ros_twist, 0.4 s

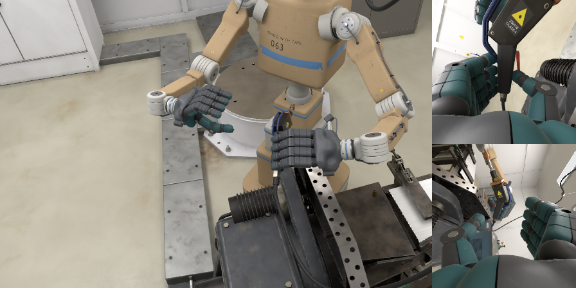R 634 71 1154, -21 98 3, 14 0 99, 89, tips 0 -59 181, 43 56 183, 14 56 183, -14 56 183, -43 56 183. L 657 313 1122, 40 -88 -26, -52 2 -86, 30, tips 0 30 179, 43 -26 183, 14 -26 183, -14 -26 183, -43 -26 183. Camera 1391 771 2017, -51 -51 -69, -62 78 -11

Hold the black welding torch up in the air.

right_twist: {linear: {x: -0.027, y: 0.066, z: 0.053}, angular: {x: 0.09, y: -0.49, z: 0.13}}
right_gripper: {position: 0.090}
right_thumb: {thumb_x: 0.000, thumb_y: 0.000, thumb_z: 0.000}
right_index: {index_x: 0.000, index_y: 0.000, index_z: 0.000}
right_middle: {middle_x: 0.000, middle_y: 0.000, middle_z: 0.000}
right_ring: {ring_x: 0.000, ring_y: 0.000, ring_z: 0.000}
right_little: {little_x: 0.000, little_y: 0.000, little_z: 0.000}
left_twist: {linear: {x: 0.036, y: -0.139, z: 0.020}, angular: {x: -0.43, y: -0.12, z: -0.09}}
left_gripper: {position: 0.015}
left_thumb: {thumb_x: 0.000, thumb_y: 0.005, thumb_z: 0.004}
left_index: {index_x: 0.000, index_y: 0.000, index_z: 0.000}
left_middle: {middle_x: 0.000, middle_y: 0.000, middle_z: 0.000}
left_ring: {ring_x: 0.000, ring_y: 0.005, ring_z: -0.002}
left_little: {little_x: 0.000, little_y: 0.000, little_z: 0.000}
